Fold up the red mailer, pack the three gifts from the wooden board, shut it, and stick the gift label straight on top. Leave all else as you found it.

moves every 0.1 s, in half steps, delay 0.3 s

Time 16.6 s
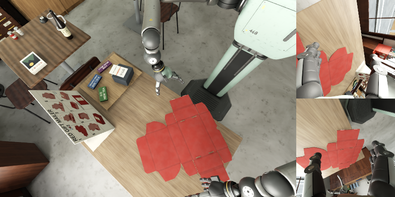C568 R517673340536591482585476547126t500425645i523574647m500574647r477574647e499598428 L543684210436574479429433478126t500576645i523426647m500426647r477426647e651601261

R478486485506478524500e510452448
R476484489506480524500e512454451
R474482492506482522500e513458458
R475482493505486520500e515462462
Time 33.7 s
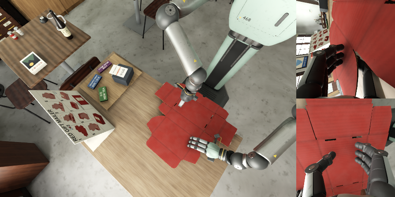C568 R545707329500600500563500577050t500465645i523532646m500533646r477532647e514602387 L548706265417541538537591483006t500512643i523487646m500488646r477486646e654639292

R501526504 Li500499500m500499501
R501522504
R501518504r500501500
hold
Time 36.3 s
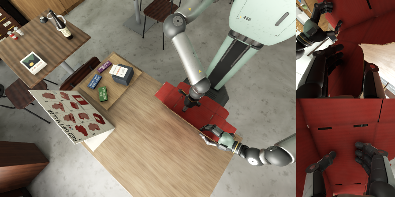C568 R550715325501600501563499577049t500466645i523533647m500533647r477533647e520607381 L561690278426542553488569428016t500520647i523486646m500487647r477485647e674629284

L479524476529474482500
L483522481523478484500
Rm500501500 L487516485519482488500
L490510492512488492500
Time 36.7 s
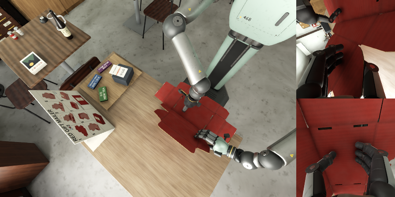C568 R550715325501600501563499577049t500466645i523533647m500533647r477533647e520607381 L555695271422542547512583446015t500519646i523486646m500487647r477483648e665633286

hold
Rt500496501
hold
R500514506t500494501i500501500m500502500r500501500
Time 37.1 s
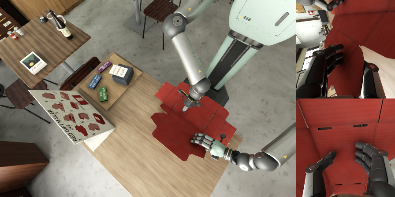C568 R550715325500600501563499577049t500466645i523533647m500533647r477533647e520607381 L552698268420542544525588460014t500519646i523486646m500487647r477483648e660635288

R500502506t500490500i500505500m500506500r500505500
R498486507t500485500i500510500m500511500r500510500
R487470512t500481499i500511500m500511500r500511500
R473460524t500485499i500511500m500511500r500511500 Lr500503499
R454470542t500491500i500511500m500510500r500511500
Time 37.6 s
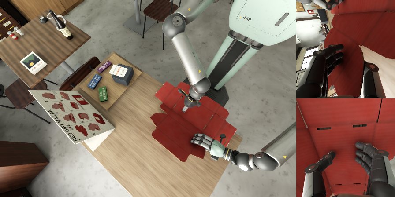C568 R550715325501600502563498577056t500462645i523535647m500536647r477535646e520607381 L552699267420542543525588460014t500518646i523486646m500487647r477483648e660635288

R436482555t500493500i500511500m500511500r500511500
R425492563497500500500t500496500i500509500r500508500e451484568 L500498503
R419496565i500505500r500505500e454482571
R419496568499500501500
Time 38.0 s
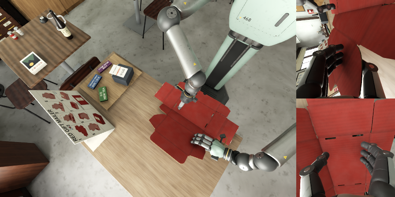C568 R542708331501600502563497577085t500446645i523549647m500549647r477549647e514603387 L552699267420542543525588461012t500516646i523486646m500487647r477485647e661635288

R420498567
R429506559499500501500
R441518548
R460528533
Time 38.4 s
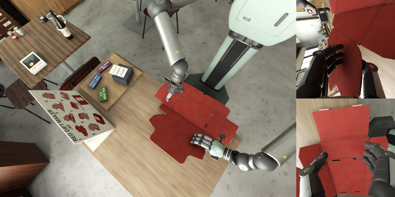C568 R524707345501600501563499577094t500443645i523555647m500555647r477555647e504599404 L552699267420542543526588461012t500516646i523486646m500487647r477485647e661635288

R481534517
R493532507
R500526503
R501520501499500501500
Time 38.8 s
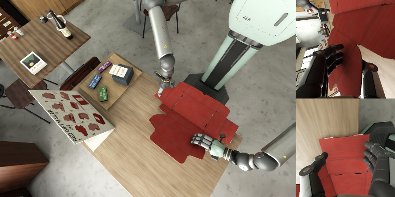C568 R513712355501600500563499577094t500443645i523555647m500555647r477555647e499600416 L552699267420542543526588461012t500516646i523486646m500487647r477485647e661635288

R503524503
hold
hold
R501526504
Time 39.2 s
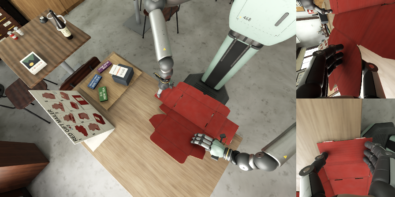C568 R513715355501600501563499577095t500443645i523556646m500556646r477556646e500603416 L552698268420542543525588461012t500516646i523486646m500487647r477485647e660635288

R503528506
R503530506t500498501i500498501m500498501r500498501
R503532506
Ri500497501
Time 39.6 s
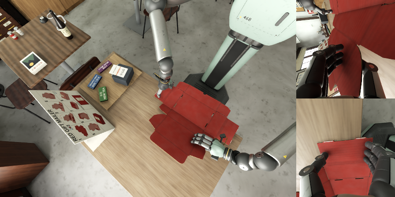C568 R512715354501600501563498578095t500444645i523557646m500557646r477557646e500603415 L552698268420542543525588461012t500516646i523486646m500487647r477485647e660635288

Rt500497500m500497501r500497501
hold
Rt500497500i500496502
Rm500496502r500496501 L500498503499500501500
L508490512491506505500
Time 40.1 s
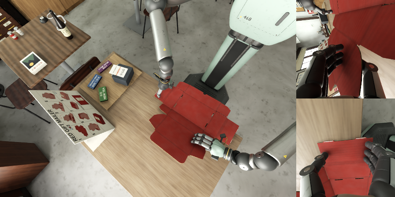C568 R512715354501600501563499578096t500444645i523557646m500557646r477557646e500603415 L552698268420542543525588461012t500516646i523486646m500487647r477485647e660635288

Ri500495502 L519482524481514509500
Rr500496501 L528474534472520514500
Rm500495501 L533470543466526520500
R503534506t500497500 L536470546464530522500
Rr500495501 L536476546465532521500
